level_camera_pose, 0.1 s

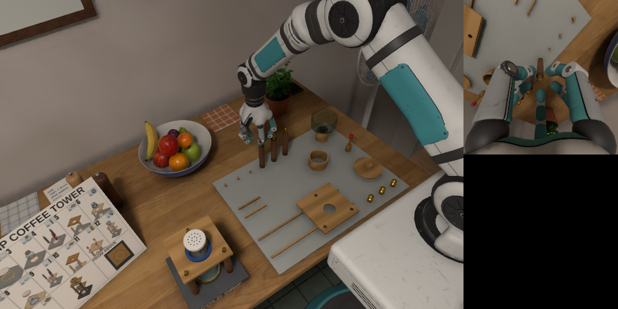R 8 754 773, 0 100 -1, -25 1 97, 37, tips 0 -27 147, 26 -8 147, 16 21 147, -16 22 146, -25 -8 147. Base. Camera 949, -8 73 68, 99 10 0
R502689443500600499475501597037t500500500i500500500m500500500r500500500l500500500 B500500500

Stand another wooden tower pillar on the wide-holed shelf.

R505693449500600500477500597038i499500500r499500500
